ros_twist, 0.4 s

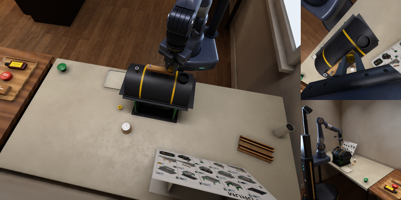R 346 -115 1064, -1 0 -100, 58 81 0, 25. Base. Camera 799 -197 1630, -47 0 -88, -3 100 1

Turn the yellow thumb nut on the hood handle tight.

twist: {linear: {x: 0.000, y: -0.002, z: -0.001}, angular: {x: 0.00, y: 0.00, z: -1.00}}
gripper: {position: 0.013}
cmd_vel: {linear: {x: 0.000, y: 0.000}, angular: {z: 0.000}}
